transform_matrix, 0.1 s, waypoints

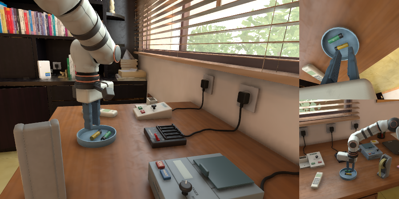R 467 -309 58, 0 0 -100, -96 27 0, 24. Camera -19 -530 283, 96 9 -27, 10 -99 4
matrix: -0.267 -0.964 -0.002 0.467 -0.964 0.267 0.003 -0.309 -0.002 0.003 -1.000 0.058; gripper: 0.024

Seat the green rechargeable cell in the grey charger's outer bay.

matrix: -0.789 -0.614 -0.032 0.479 -0.615 0.788 0.036 -0.324 0.003 0.048 -0.999 0.062; gripper: 0.017
